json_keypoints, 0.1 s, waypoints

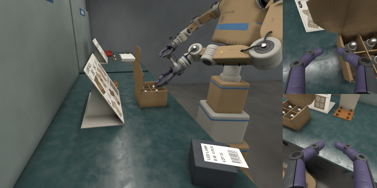R 423 -266 213, 68 46 -56, 56 -83 0, 22, tips 0 -20 146, 0 19 146. L 500 248 156, 75 6 -66, 8 -100 0, 30, tips 0 24 146, 0 -23 146. Base. Camera 587 1024 422, 0 -92 -39, -100 -1 2
{"right": {"points": [341.3, -321.8, 280.3, 411.6, -248.7, 212.7, 435.1, -283.3, 212.8], "thumb": [0.0, -19.6, 145.9], "index": [0.0, 18.8, 146.4]}, "left": {"points": [410.4, 240.9, 235.4, 501.8, 223.3, 155.8, 497.9, 272.9, 155.9], "thumb": [0.0, 23.8, 146.1], "index": [0.0, -22.6, 146.4]}, "base": [0.0, 0.0, 0.000]}

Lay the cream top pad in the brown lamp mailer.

{"right": {"points": [340.8, -321.3, 280.5, 411.1, -248.4, 212.9, 434.6, -282.8, 213.0], "thumb": [0.0, -19.5, 145.7], "index": [0.0, 18.9, 146.3]}, "left": {"points": [410.7, 239.6, 235.5, 502.2, 223.4, 155.7, 498.1, 272.0, 156.0], "thumb": [0.0, 23.9, 146.2], "index": [0.0, -22.7, 146.3]}, "base": [16.8, -24.0, 0.062]}
